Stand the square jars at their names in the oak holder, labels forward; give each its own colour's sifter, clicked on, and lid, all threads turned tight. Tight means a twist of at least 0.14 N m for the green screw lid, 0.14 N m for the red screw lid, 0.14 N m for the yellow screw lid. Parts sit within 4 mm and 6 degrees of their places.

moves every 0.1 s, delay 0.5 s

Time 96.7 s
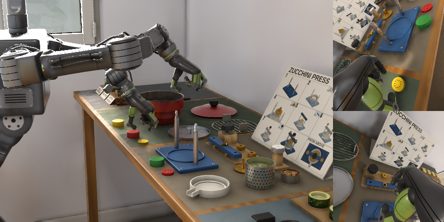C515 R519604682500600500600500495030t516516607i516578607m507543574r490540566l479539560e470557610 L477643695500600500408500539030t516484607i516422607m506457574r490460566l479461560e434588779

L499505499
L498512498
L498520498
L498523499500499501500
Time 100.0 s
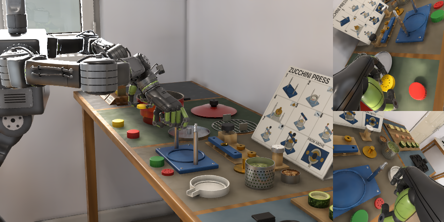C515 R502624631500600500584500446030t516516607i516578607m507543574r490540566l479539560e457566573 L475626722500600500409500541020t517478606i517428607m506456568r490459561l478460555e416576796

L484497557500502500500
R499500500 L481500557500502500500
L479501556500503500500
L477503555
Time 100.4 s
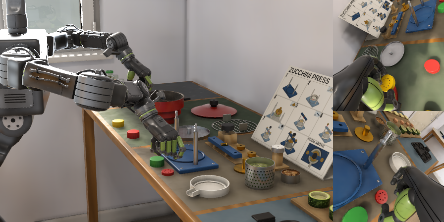C515 R500643623500600500580501440030t516516607i516578607m507543574r490540566l479539560e454575569 L472619746500600500410500543020t517478606i517428607m506457568r490459560l478460555e394572805

L475504554501502501500
L473505553501503501500
Re500500501 L473506552e478501496
L473506550500502500500e481503497
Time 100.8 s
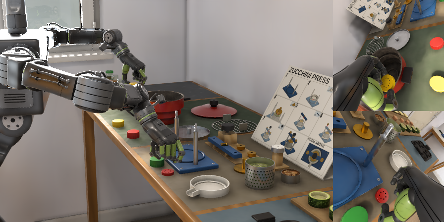C515 R499644623500600500579500439030t516516607i516578607m507543574r490540566l479539560e453576569 L465618771500600499411501545020t517478606i517428607m506457568r490459560l478460555e375570807

L474505545500502499500
L479504534501502500500
L486502521
L494500509
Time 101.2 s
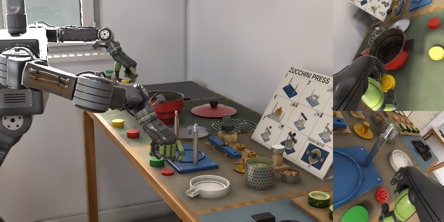C515 R499644623500600500579500439030t516516607i516578607m507543574r490540566l479539560e454576569 L454620794499600499412500548020t517478606i517428607m506457568r490459560l478460555e361568805

hold
hold
hold
hold
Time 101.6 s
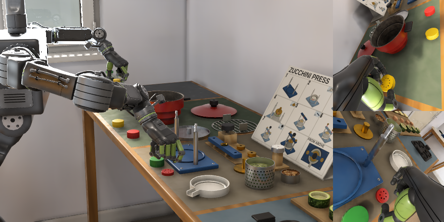C515 R499644623500600500579500439030t516516607i516578607m507543574r490540566l479539560e454576569 L444622812500600499414500550020t517478606i517428607m506457568r490459560l478460555e354569803

R500503498
R501508496
R501514496
R501518497500500499500
R500518498
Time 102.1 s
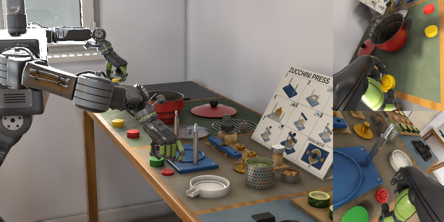C515 R499644623500600500579500439030t516516607i516578607m507543574r490540566l479539560e454576569 L443623813500600500414500550020t517478606i517428607m506457568r490459560l478460555e354569803

R499514499
R499509499
R499505498
R499503498
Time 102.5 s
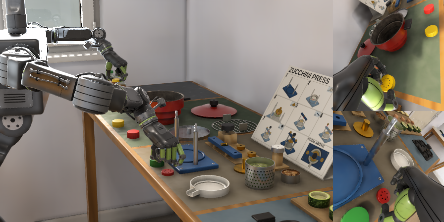C515 R500648622500600500579500439030t516516607i516578607m507543574r490540566l479539560e453578569 L443623813500600500414500550020t517478606i517428607m506457568r490459560l478460555e354569803

hold
R500503498
hold
Rt501505500i501494501
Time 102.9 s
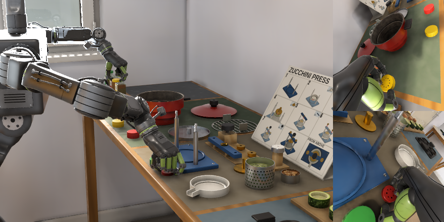C515 R500654622500600500579500439030t516516607i516578607m507543574r490540566l479539560e454581570 L443623813500600500414500550020t517478606i517428607m506457568r490459560l478460555e354569803

R500501498t501512500i501488501
R500500498
Rt501505500i500500499
Rt500500498i500499498m500500499r500500498l500500499
Rt500501498m500500497r500500497l500500497
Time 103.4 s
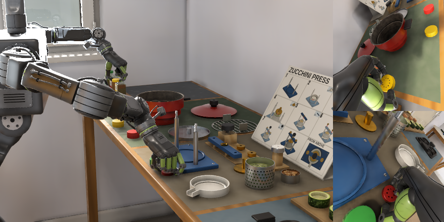C515 R500654622500600500579500439029t516516607i516577607m507543574r490540566l479539560e454581570 L443623813500600500414500550020t517478606i517428607m506457568r490459560l478460555e354569803

Ri501495499l501500497
Rt500503499m500500497r500500497 L499498500
R499498499m500500497r500500497l501501498 L500496505500501500500
R499496499i500496499m500500497l500500498 L501494512500502499500
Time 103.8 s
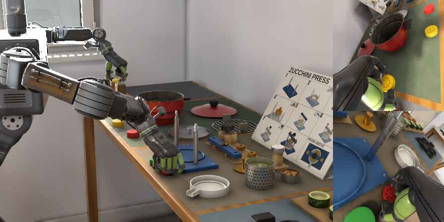C515 R500654622501600500579500439020t516523607i517572608m507543574r490540566l479539560e454581570 L443623813500600500414500550020t517478606i517428607m506457568r490459560l478460555e354569803

R499490499m500500497r500500497l500500498 L502492524500503499500
R499482499500499500500m500500497l500500498 L503490536500504500500
R497468498500496500500 L504491543500505500500
R493456497500493500500m500501498r500501498l500501498 L504494544500505500500
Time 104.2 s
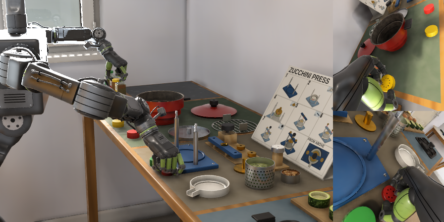C515 R500654622500600500579500439020t516522606i517571607m507543570r490540562l479539557e454581570 L443623814499600500414500550020t517478606i517428607m506457568r490459560l478460555e354569803

R491446495500489500500 L503501543501504500500
R488442494500485500500 L502507539501504500500i500504499
R487439495500484500500m500500499r499501499 L502507528501503500500t500497500
R487439495499484500500 L501506517501502500500m500499499r500499499l500500499
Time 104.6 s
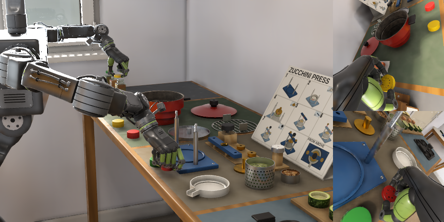C515 R500649622500600500580500440020t516522606i517571607m507543566r490540559l479540554e453579569 L445620826500600500416500555020t517478606i517428607m506457568r490459560l478460555e360569805

R488439494499483500500e478478484 L499503508t500496499i501504498m500499498r500499498l500499498
R487440494500483500500e478479487 Lt500497499i501503499
R487442494500484500500 L499498499m501500500r499500500l501500500
R487447495500485501500 Lr500500501
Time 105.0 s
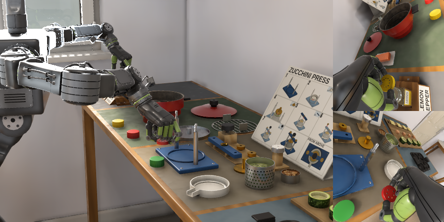C515 R496626621501600500589499455020t516522606i517571607m507544565r490541558l479541552e447570561 L446621844500600499420501560020t517478606i517429607m506457568r490459560l478460555e378570807

R491459496500488501500 Lm500501502
R495474497500492500500 Lr500500501l500500501
R497488498
R499496498500499500500
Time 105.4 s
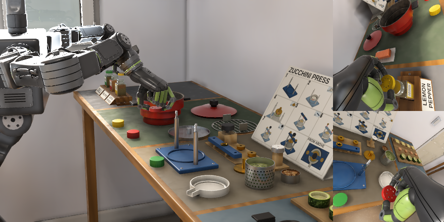C515 R491600619501600500598499478020t516522606i517571607m507544564r490541557l478541552e437560554 L447623847500600500421500561021t517478607i517429607m506456566r490458558l478459553e386571806

hold
hold
hold
hold
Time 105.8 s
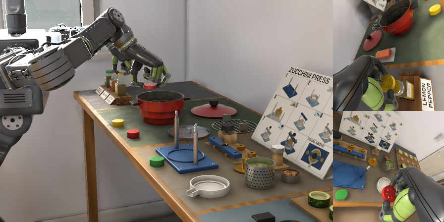C515 R488585618501600500600499494020t516522606i517571607m507544564r490541557l478541552e432557551 L447622847500600500421500561020t517478607i517429607m506456568r490458560l479460554e386571806

hold
R499500498
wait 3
L496499499
L493501500
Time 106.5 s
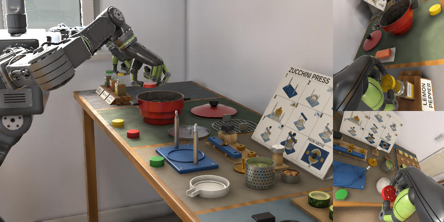C515 R488585618500600500600500494020t516522606i517571607m507544564r490541557l478541552e432557551 L447623847500600500421500561020t517478607i517429607m506457568r490458560l478459554e386571806

L493506500
L495509499
L497510499
L499509499
L500507498
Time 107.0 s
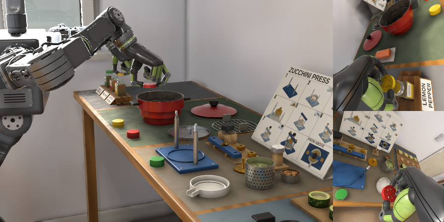C515 R488585617500600500600500494020t516522606i517571607m507544564r490541557l478541552e432557551 L446623847500600500421500561020t517478607i517429607m506457568r490458560l478459554e385571806

L499504498
hold
hold
hold
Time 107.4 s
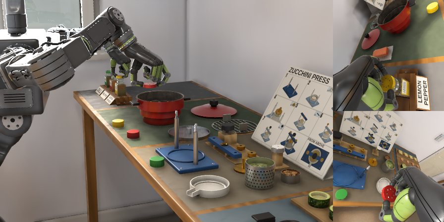C515 R488585618501600500600499494020t516522606i517571607m507544564r490541557l478541552e432557551 L444626848500600500421500561020t517478607i517429607m506457568r490458560l478459554e384572806

Lt500499500i500501500
L499498499t501500500i500501500
Lt500502500i500498500
L499498499t499505500i500496500
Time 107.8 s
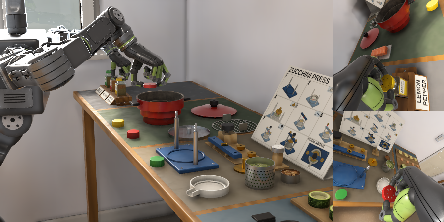C515 R488585617500600500600500494020t516522606i517571607m507544564r490541557l478541552e432557551 L444629847500600500421500561020t517478606i517429607m506457568r490458560l478459554e384573806

L499498499t497506501i499494500m500500502r500501501l500500501
L500496499t499505500i499495500m500500504r500500502l501501503
L501490498m500500505r500500503l501502503
L502486496t501501500m500500504r500500503l501501503
L508490490l500500502
L514496486r500500502l500500502
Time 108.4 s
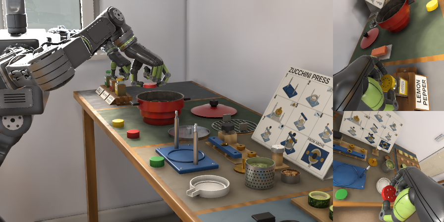C515 R488585618500600500600500494020t516522606i517571607m507544564r490541557l478541552e432557551 L444629848500600500421500561024t516481606i517426607m506457568r490458560l478459554e384573806

L511500489m500500501
hold
L500501499r500501501
L499502499
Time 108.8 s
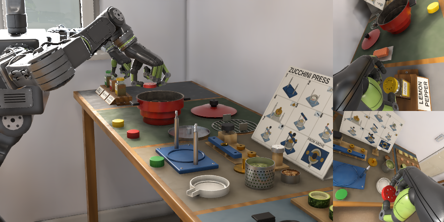C515 R488585618500600500600499494020t516522606i517571607m507544564r490541557l478541552e432557551 L445625847500600500421500561030t516484607i516422607m506457573r490459563l479461558e384572806

L499502499r500501501
hold
hold
hold
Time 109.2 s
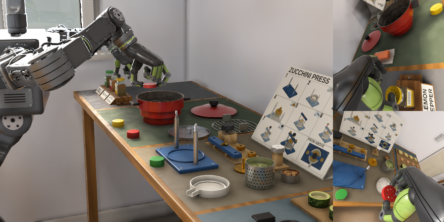C515 R488585617500600500600500494020t516522606i517571607m507544564r490541557l478541552e432557551 L449626844500600500421500561030t516484607i516422607m506457574r490459565l479461559e383572806

L499503499
L499506499
L499510499t501500500
L499513500
L499515500
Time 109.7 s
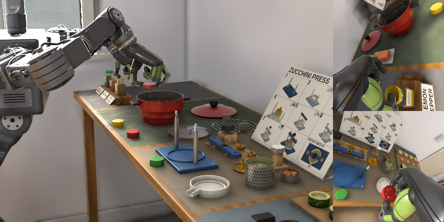C515 R488585617501600500600499494020t516522606i517571607m507544564r490541557l478541552e432557551 L449626844500600500421500561030t515484607i516422607m506457574r490460566l479461559e384572806

L500516500
L500516500t503503501
L501515500t504504502
L501509500t504505502
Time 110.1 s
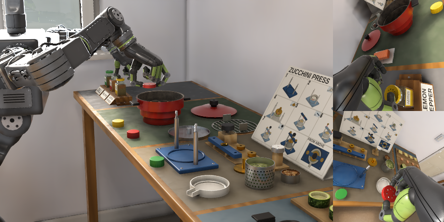C515 R487585617501600500600499494020t516522606i517571607m507544564r490541557l478541552e432557551 L449627843501600501420500561028t515483606i516422607m506457574r490460566l479461559e383572806

L501503500t505505502
L500498499t504505501
L499495499t503504501
Re500500500 L498498499e501496500
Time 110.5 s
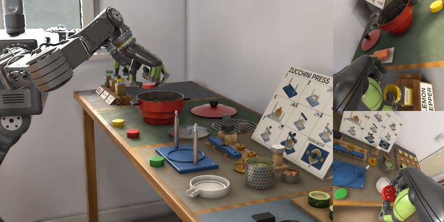C515 R487585616501600500600499494020t516522606i517571607m507544564r490541557l478541552e432557551 L449627844501600502420499560027t514481606i516422607m506457574r490460566l479461560e383573806

L498501499t499500500
Lt498498499
R499500499 L499502499
Lt499498499
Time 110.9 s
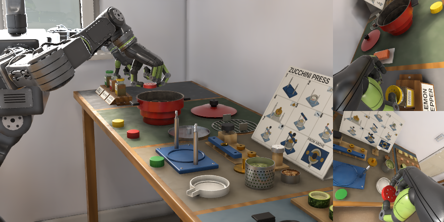C515 R488585617500600500600500494020t516522606i517571607m507544564r490541557l478541552e432557551 L450626843500600501421499561031t518485607i516422607m506457574r490460566l479461559e384572806

hold
L501500498
L501497498t499499500
L499494500t499499500
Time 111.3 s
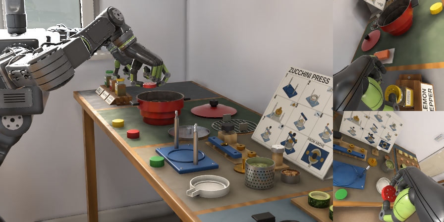C515 R488585617501600500600499494020t516522606i517571607m507544564r490541557l478541552e432557551 L449626844500600500421500561031t517486607i516422607m506457574r490460566l479461560e384571806

L490494507t499500500
L482497512t500501500
L485504509
L493509503
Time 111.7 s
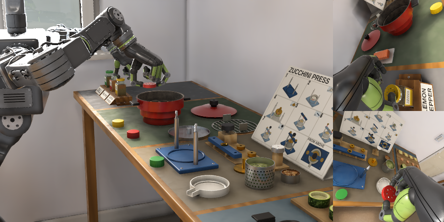C515 R488585618501600500600499494020t516522606i517571607m507544564r490541557l478541552e432557551 L449627844500600500421500561030t516484607i516422607m506457574r490460566l479461560e383571806

L499508499
L500504499
L500501499
hold
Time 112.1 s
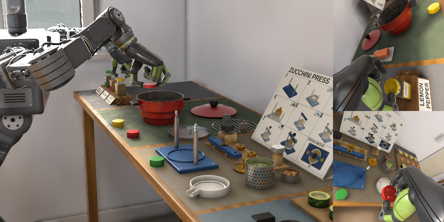C515 R488585618500600500600500494020t516522606i517571607m507544564r490541557l478541552e432557551 L445626847500600500421500561030t516484607i516422607m506457574r490460566l479461560e383571806

hold
hold
hold
hold
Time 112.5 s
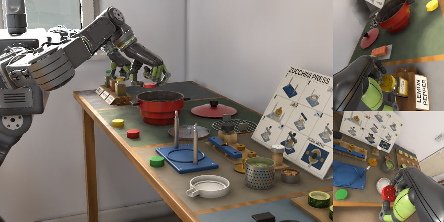C515 R488585618500600500600499494020t516522606i517571607m507544564r490541557l478541552e432557551 L444629848500600500421500561030t516484607i516422607m506457574r490460566l479461560e384572806

L499498498
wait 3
L499499499t502488499i501512500
hold
Li501512500
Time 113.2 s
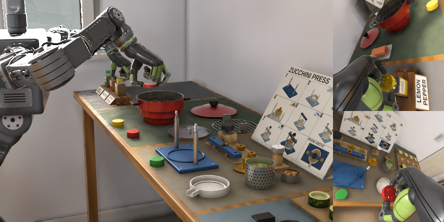C515 R488585618500600500600500494020t516522606i517571607m507544564r490541557l478541552e432557551 L444629848500600500421500561030t516484607i516422607m506457574r490460566l479461560e384572806

L499499499t500499500i500500499
L499499499t499502499i501503498m500500499r500500499l500500499
L499498499t499499498i501505497m500500497r500500497l501500497
L499494499t500497499i501506498
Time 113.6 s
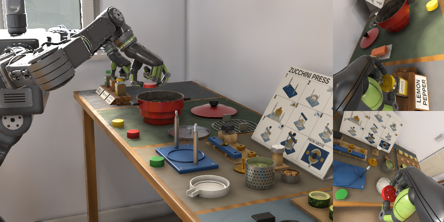C515 R488585618500600500600499494020t516522606i517571607m507544564r490541557l478541552e432557551 L444629848500600500421500561022t516479607i517427608m506457574r490460566l479461560e384572806

L499491499t500495499i501507499m500500497r500500497
L499492498t500494498m500500497r500500497l501499497
L499495498i501507498m500500497
L499496499t500493498m500500497r500500497
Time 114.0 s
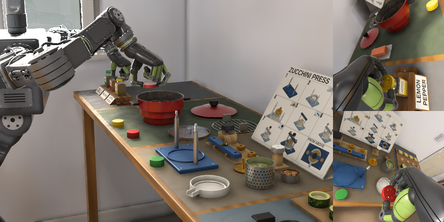C515 R488585618500600500600499494020t516522606i517571607m507544564r490541557l478541552e432557551 L444629848500600500421500561021t517479607i517429607m506457574r490460566l478461559e384572806

L499497499t500494498i501508497m500500497r500500497l500500498
hold
L499502499m500500497r500499497l500500498
L499505499
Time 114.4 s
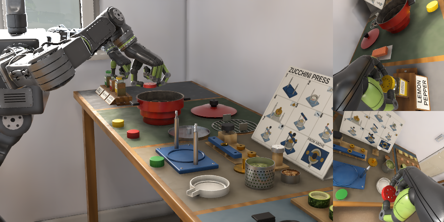C515 R488585618500600500600499494020t516522606i517571607m507544564r490541557l478541552e432557551 L444627847500600500421500561020t517478607i517430608m506457570r490460562l479461555e384572806

L499504499
L499501499m500499498r499499499l500499499
hold
hold
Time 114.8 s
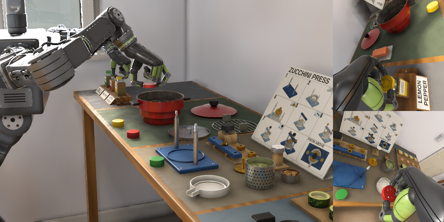C515 R488585618501600500600499494020t516522606i517571607m507544564r490541557l478541552e432557551 L444627848500600500421500561019t517478607i517430608m506457566r490460559l479460553e384572806

Lt500497499i500504499
L499497499t500500499i500501500m500501501r501500500l500501500
Lt500502500i500498500
Lt499505500i500496500
L499497498t497507501i499492499m500500503r500501502l501500502
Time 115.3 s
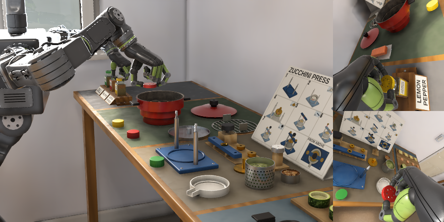C515 R488585618501600500600499494020t516522606i517571607m507544564r490541557l478541552e432557551 L444629848500600500421500561020t517478607i517430608m506456563r490459557l478459551e384572806

Lt499506501m500500506l501501503
Lt500502500i499496499m500500506r499501506l501501506
L499498499m500500506r499501504
Lm500500505
Lr500500502l500500502
Lr500500502
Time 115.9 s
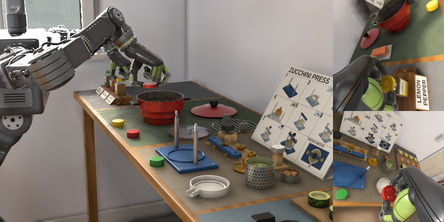C515 R488585618500600500600499494020t516522606i517571607m507544564r490541557l478541552e432557551 L444629847500600500421500561028t515484607i516424608m506457565r491459558l479460552e384572806

Ll500500502
L499496499r500500502
L499490499
L500483496
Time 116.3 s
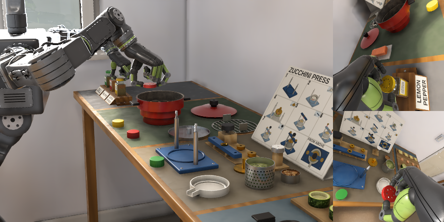C515 R488585618500600500600499494020t516522606i517571607m507544564r490541557l478541552e432557551 L444629848500600500421500561030t516484607i516422607m506457573r490460562l479461557e384572806

L502478484500502500500
L504477471500503500500r500500501
L508482456500505500500
L511489444500506500500
L513495437500507500500
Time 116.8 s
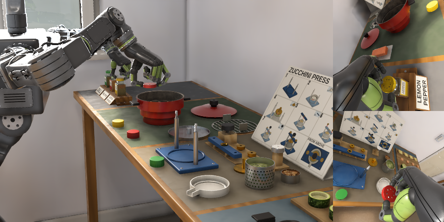C515 R488585618500600500600499494020t516522606i517571607m507544564r490541557l478541552e432557551 L444627848500600500421500561030t516484607i516422607m506457574r490460565l479461559e383572806

L513498435499507500500
L513498435499507500500
L513498435499507500500
L513498435500507500500
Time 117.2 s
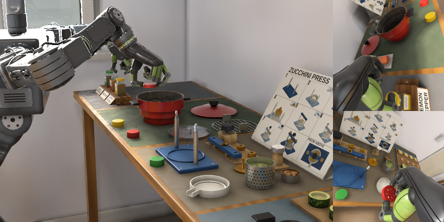C515 R488585618500600500600499494020t516522606i517571607m507544564r490541557l478541552e432557551 L447619837500600500423500564030t516484607i516422607m506457574r490460566l479461560e374570807

L513498435500507500500
L513498436499507500500
L513498436499507499500
Re500500501 L513498436500507499500e526499500
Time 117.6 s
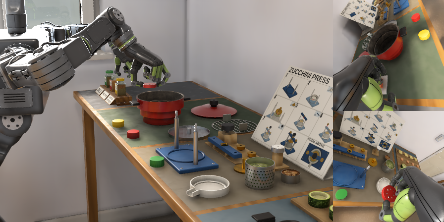C515 R488585618500600500600500494020t516522606i517571607m507544564r490541557l478541552e432557551 L453618810500600500430500572030t516484607i516422607m506457574r490460566l479461560e368569806

L513499436500507500500
L513498437500507500500
L512500437499506500500
L513499437499506499500
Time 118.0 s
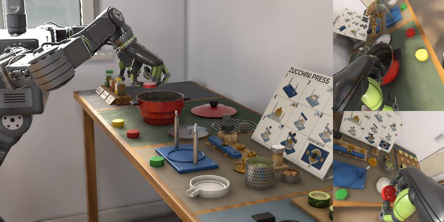C515 R488585617500600500600499494020t516522606i517571607m507544564r490541557l478541552e432557551 L459617782500600500438500579030t516484607i516422607m506457574r490460566l479461560e372570806

L513499437500507499500e549498487
L512499436500507500500e552496481
L513499436500507500500e552496477
Rt500502500i501495498r500501500l500501500 L513500437500507500500e552498472
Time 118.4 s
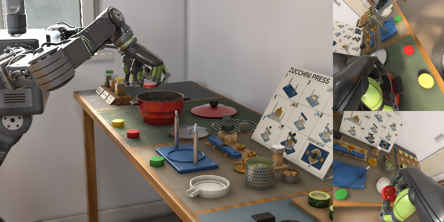C515 R488585617500600500600500494020t516522606i517571607m507544564r490541557l478541552e432557551 L465617755500600501447499585030t516484607i516422607m506457574r490460566l479461560e386570806

L513499437499507499500e550497467
L512499437499506499500
L512499437500506499500
L512499437500507499500
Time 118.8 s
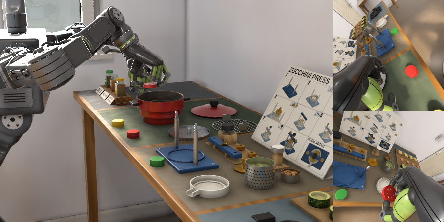C515 R488585617501600500600499494020t516522606i517571607m507544564r490541557l478541552e432556551 L471617728500600500455500590030t516484607i516422607m506457574r490460566l479461560e407569800

L512500438499507499500e537499451
L512504439499507500500e533502448
L512508441500506500500e528507446
L511518444500506499500e523512445
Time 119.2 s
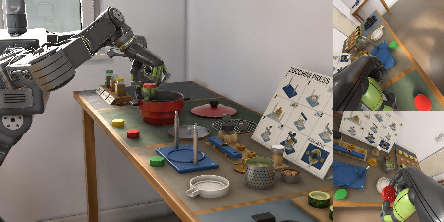C515 R488585617500600500600499494020t516522607i517570607m507544564r490542557l478542552e432557551 L477618701500600500465500594030t516484607i516422607m506457574r490460566l479461560e429568786

L510529449499506499500e517518448
L510533452499505499500
L509533457499505499500
L506526468499504499500
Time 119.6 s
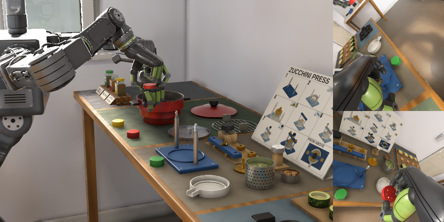C515 R488585617500600500600500494020t516522607i517570607m507544564r490542557l478542552e432557551 L483619674500600500475500597030t516484607i516422607m506457574r490460566l479461560e446568765

L504516480
L502507492500501499500
hold
hold
